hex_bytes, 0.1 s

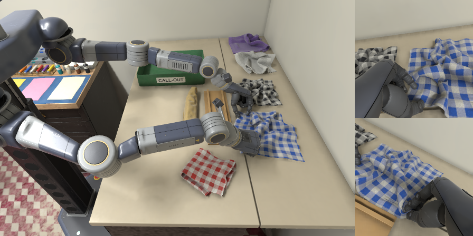R 189 625 483, 3 96 29, 100 -4 3, 0, tips 14 41 125, 24 50 126, 7 52 125, -10 41 62, -21 40 56. L 226 626 654, 10 89 -45, -97 -1 -24, 13, tips 15 -26 124, 15 -65 125, 7 -44 75, -10 -40 66, -22 -39 60. Base. Camera 641, -5 70 72, 100 7 0

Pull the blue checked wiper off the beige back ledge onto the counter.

800800800800800800FFF800800800800800800800800800800800800800800800800800800800800800EA57F57E8802800800800800800800800800800800800800800800800
